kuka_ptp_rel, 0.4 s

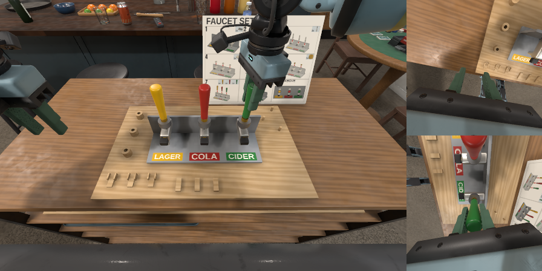R joints 148 26 -112 96 -62 81 139, 496 -114 186, 0 0 -100, 97 23 0, 25. L joints 134 67 -87 120 -73 103 -125, 404 316 192, 0 0 -100, 0 -100 0, 40. Torso joints 417. Base. Head 0 51. Camera 185 0 438, 63 0 -78, 0 -100 0

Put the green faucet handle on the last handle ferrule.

R: PTP_REL {A1 -0.35, A2 0.13, A3 0.48, A4 0.13, A5 -0.47, A6 0.29, A7 1.71}
R: GRIP(36.2)
